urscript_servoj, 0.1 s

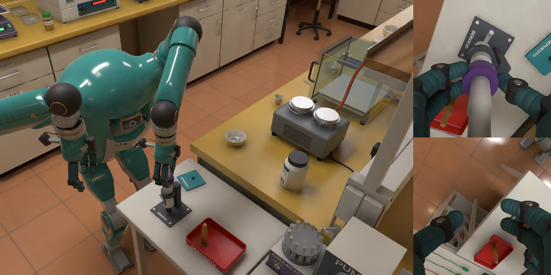R joints 145 91 -86 101 119 -109 -88, 441 -313 300, 0 0 -100, -68 73 0, 39, tips 0 -29 145, 12 28 146, -12 28 146. L joints 165 22 -129 81 -25 63 173, 471 -79 169, 0 0 -100, -46 89 0, 28, tips 0 23 145, 12 -22 146, -12 -23 146. Torso joints 379. Base. Camera 1100 -540 968, -55 54 -64, 68 73 3
servoj([2.5369, 1.5891, -1.5033, 1.7693, 2.0704, -1.9022, -1.5354]) # right
rq_move(175) # right
set_thumb([0.000, -0.029, 0.145]) # right
set_index([0.012, 0.028, 0.146]) # right
set_middle([-0.012, 0.028, 0.146]) # right
servoj([2.8871, 0.3767, -2.2536, 1.4150, -0.4359, 1.1008, 3.0125]) # left
rq_move(198) # left
set_thumb([0.000, 0.023, 0.145]) # left
set_index([0.012, -0.022, 0.146]) # left
set_middle([-0.012, -0.023, 0.146]) # left
set_torso([0.379])
set_base([0.000, 0.000, 0.0000])

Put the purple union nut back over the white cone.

servoj([2.5370, 1.5881, -1.5033, 1.7676, 2.0703, -1.9024, -1.5358]) # right
set_middle([-0.012, 0.027, 0.146]) # right
servoj([2.8845, 0.3620, -2.2778, 1.4207, -0.4163, 1.0742, 3.0118]) # left
rq_move(228) # left
set_thumb([0.000, 0.003, 0.138]) # left
set_index([0.012, -0.008, 0.142]) # left
set_middle([-0.012, -0.006, 0.140]) # left
set_base([0.000, 0.000, -0.0001])
